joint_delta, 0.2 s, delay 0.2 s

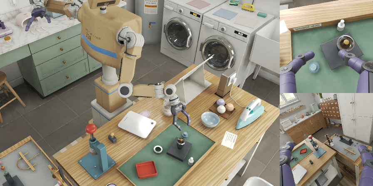R joints 66 72 -14 139 -56 12 -131, 360 -185 619, 56 79 -27, 71 -62 -33, 126, tips 0 -74 146, 0 74 147. L joints 31 8 125 112 -12 -74 46, 9 700 158, 10 64 -76, 99 -16 0, 48, tips 0 33 146, 0 -32 146. Torso joints 714. Base. Camera 971 1247 1392, -53 -51 -67, -70 71 2

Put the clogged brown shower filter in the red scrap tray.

R500500501500500501501500 L459459364493552505557499t500500500i500499500 B500500500
